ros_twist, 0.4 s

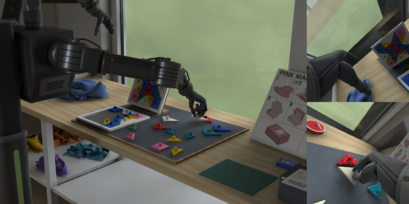R 639 -265 51, 0 0 -100, 80 -60 0, 5, tips 13 30 104, 20 46 106, 5 51 105, -8 34 52, -18 33 47. L 529 209 364, 0 0 -100, -100 0 0, 81, tips 13 10 103, 18 -89 104, 3 -90 105, -11 -90 102, -24 -88 86. Base. Camera -681 -1322 624, 68 68 -29, 71 -71 0

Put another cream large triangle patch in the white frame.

right_twist: {linear: {x: -0.073, y: 0.072, z: 0.041}, angular: {x: -0.01, y: 0.00, z: 0.77}}
right_gripper: {position: 0.000}
right_thumb: {thumb_x: 0.000, thumb_y: 0.000, thumb_z: 0.000}
right_index: {index_x: 0.000, index_y: 0.000, index_z: 0.000}
right_middle: {middle_x: 0.000, middle_y: 0.000, middle_z: 0.000}
right_ring: {ring_x: 0.000, ring_y: 0.000, ring_z: -0.004}
right_little: {little_x: 0.002, little_y: 0.003, little_z: -0.004}
left_twist: {linear: {x: 0.000, y: 0.000, z: 0.000}, angular: {x: 0.00, y: 0.00, z: 0.00}}
left_gripper: {position: 0.081}
left_thumb: {thumb_x: 0.000, thumb_y: 0.000, thumb_z: 0.000}
left_index: {index_x: 0.000, index_y: 0.000, index_z: 0.000}
left_middle: {middle_x: 0.000, middle_y: 0.000, middle_z: 0.000}
left_ring: {ring_x: 0.000, ring_y: 0.000, ring_z: 0.000}
left_little: {little_x: 0.000, little_y: 0.000, little_z: 0.000}
cmd_vel: {linear: {x: 0.000, y: 0.000}, angular: {z: 0.000}}
